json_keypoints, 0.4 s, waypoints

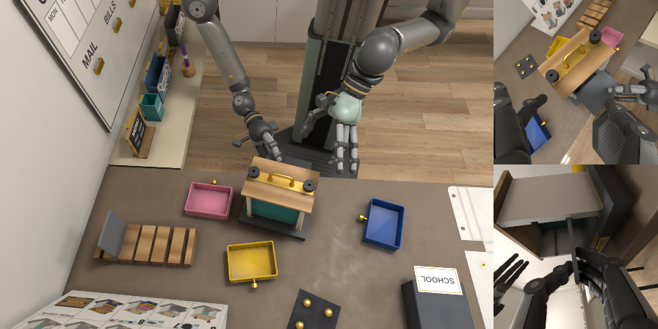R 429 -81 853, 70 71 -9, -9 -4 -100, 0, tips 0 -9 145, 23 6 147, 0 7 147, -23 8 146. L 458 18 1021, 51 -28 -81, -69 -70 -19, 89, tips 0 54 145, 23 -102 130, 0 -53 147, -23 -102 129. Base. Camera 911 9 1661, -47 -19 -86, -32 95 -3
{"right": {"points": [344.3, -165.6, 863.6, 429.7, -80.7, 863.0, 427.9, -81.4, 843.1], "thumb": [0.0, -9.4, 144.6], "index": [23.0, 6.3, 146.5], "middle": [0.0, 7.2, 146.7], "ring": [-23.0, 8.2, 146.0]}, "left": {"points": [396.7, 51.1, 1119.2, 419.9, -20.3, 1010.9, 495.4, 55.4, 1032.0], "thumb": [0.0, 54.2, 145.0], "index": [23.0, -101.7, 130.1], "middle": [0.0, -52.5, 146.9], "ring": [-23.0, -102.3, 129.3]}, "base": [0.0, 0.0, 0.000]}

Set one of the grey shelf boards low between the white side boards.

{"right": {"points": [362.4, -163.8, 862.8, 447.7, -78.9, 863.2, 446.1, -79.5, 843.2], "thumb": [0.0, 13.5, 132.4], "index": [23.0, -7.6, 139.6], "middle": [0.0, -7.8, 139.8], "ring": [-23.0, -4.7, 140.1]}, "left": {"points": [397.0, 51.3, 1119.3, 420.3, -20.0, 1010.9, 495.4, 56.4, 1031.7], "thumb": [0.0, 54.6, 144.9], "index": [23.0, -102.5, 128.9], "middle": [0.0, -52.9, 146.9], "ring": [-23.0, -102.8, 128.7]}, "base": [0.9, -0.6, 0.000]}
